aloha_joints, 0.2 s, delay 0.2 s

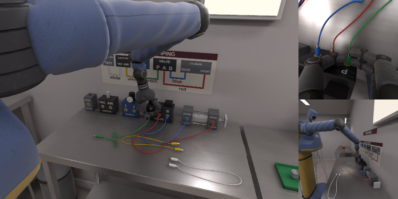R joints 94 29 -120 84 -71 -3 50, 848 -283 46, 3 -22 -97, -10 97 -23, 4, tips 0 -13 158, 15 12 160, -15 14 160. Torso joints 879. Base. Camera -143 -530 636, 88 22 -43, 25 -97 1
[1.633, 0.510, -2.100, 1.473, -1.247, -0.059, 0.869, 0.03, 0.000, -0.013, 0.158, 0.015, 0.012, 0.160, -0.015, 0.014, 0.160, 0.879, 0.000, 0.000, 0.000]

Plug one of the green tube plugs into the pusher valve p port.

[1.633, 0.511, -2.100, 1.477, -1.247, -0.060, 0.871, 0.16, 0.000, -0.024, 0.159, 0.015, 0.022, 0.160, -0.015, 0.023, 0.160, 0.879, 0.000, 0.000, 0.000]
